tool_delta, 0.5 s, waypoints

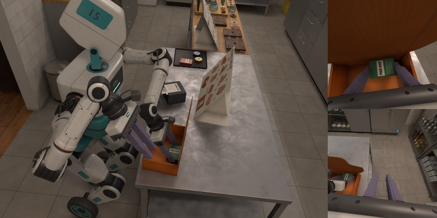R -11 668 542, 56 81 -16, -27 0 -96, 26. L 93 966 783, 47 88 -11, -22 0 -98, 83. Base. Camera 1023, 3 67 74, 100 -5 0

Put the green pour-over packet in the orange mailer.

R500500500500500500500 L485499529500500500495 B500500500
